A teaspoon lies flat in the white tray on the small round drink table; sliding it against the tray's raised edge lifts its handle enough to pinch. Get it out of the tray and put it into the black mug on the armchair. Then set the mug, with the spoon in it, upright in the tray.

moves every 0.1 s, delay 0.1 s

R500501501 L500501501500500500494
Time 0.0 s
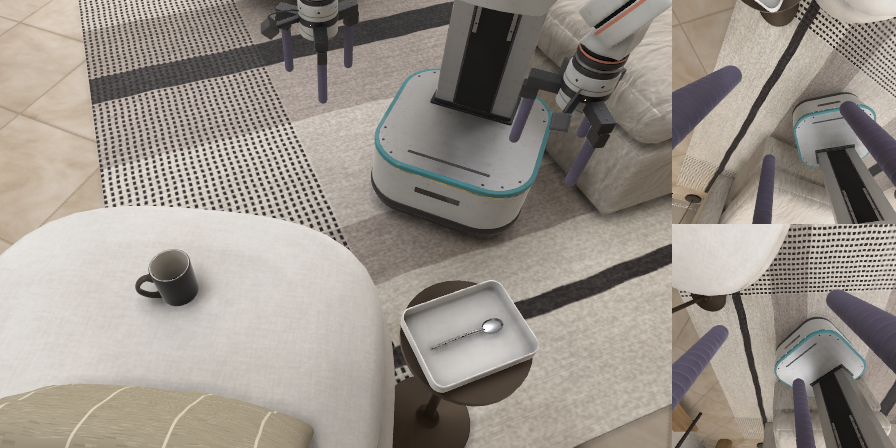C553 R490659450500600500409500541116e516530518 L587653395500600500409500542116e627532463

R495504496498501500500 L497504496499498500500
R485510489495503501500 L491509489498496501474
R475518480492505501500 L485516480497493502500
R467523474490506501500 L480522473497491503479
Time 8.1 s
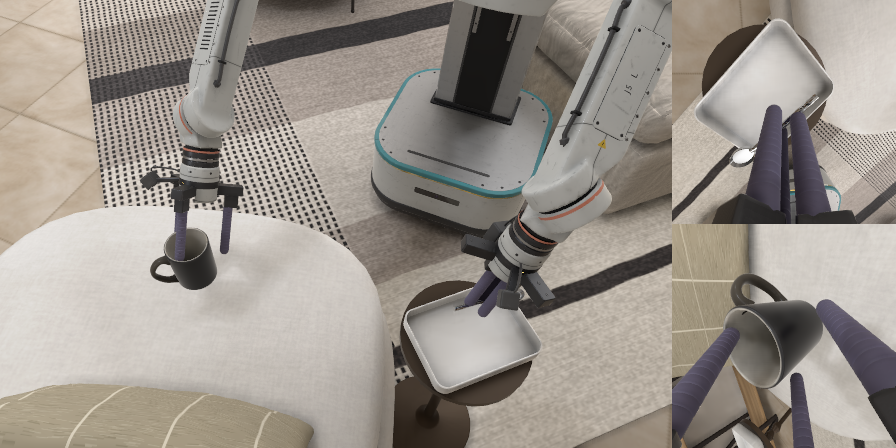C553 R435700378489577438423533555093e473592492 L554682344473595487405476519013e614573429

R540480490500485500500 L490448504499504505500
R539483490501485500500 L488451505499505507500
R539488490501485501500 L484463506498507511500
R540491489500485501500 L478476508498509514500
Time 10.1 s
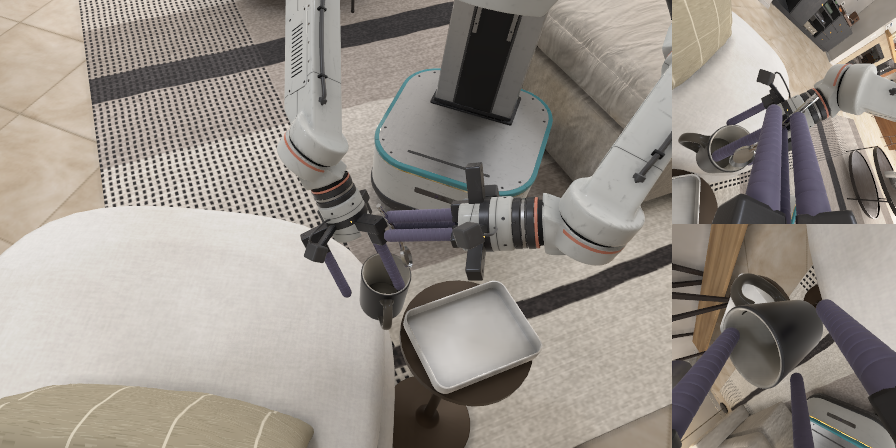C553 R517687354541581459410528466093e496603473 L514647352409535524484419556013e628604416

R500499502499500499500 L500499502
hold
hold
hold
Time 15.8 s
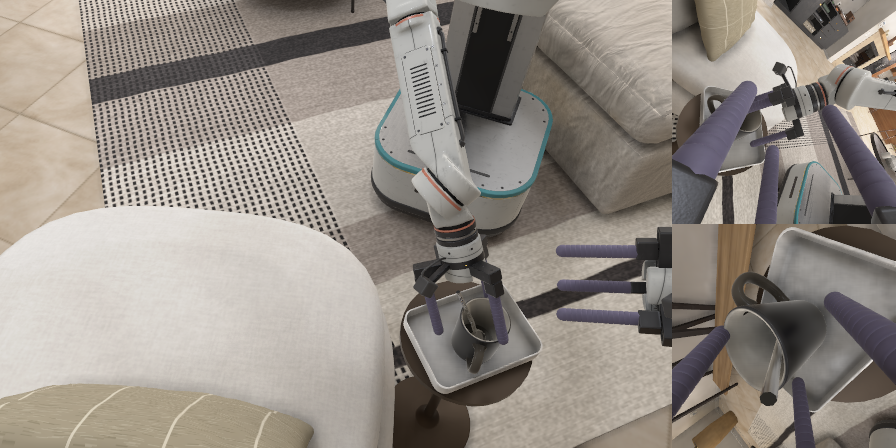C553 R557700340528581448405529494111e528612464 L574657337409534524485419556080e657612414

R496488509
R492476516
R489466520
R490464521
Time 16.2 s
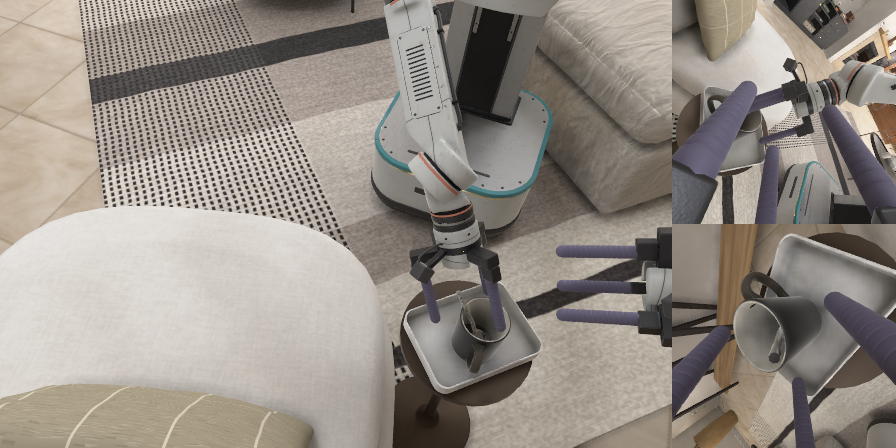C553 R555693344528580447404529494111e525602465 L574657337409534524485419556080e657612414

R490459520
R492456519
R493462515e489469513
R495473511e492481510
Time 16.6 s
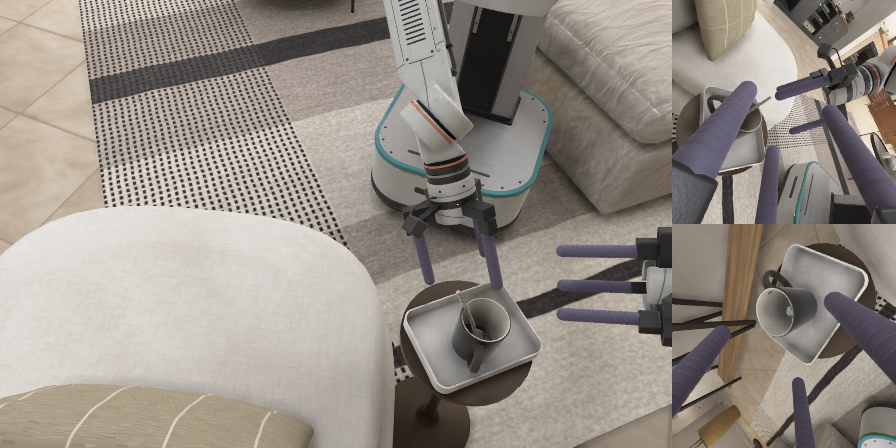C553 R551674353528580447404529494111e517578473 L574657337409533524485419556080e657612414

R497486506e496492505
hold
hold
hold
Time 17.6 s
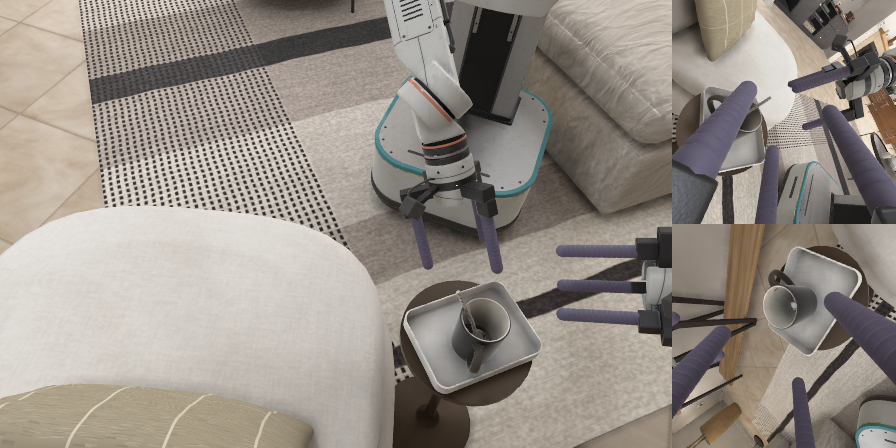C553 R550670354528581448405529494111e516575474 L574657337409534524485419556080e657612414

hold
hold
hold
hold
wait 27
done
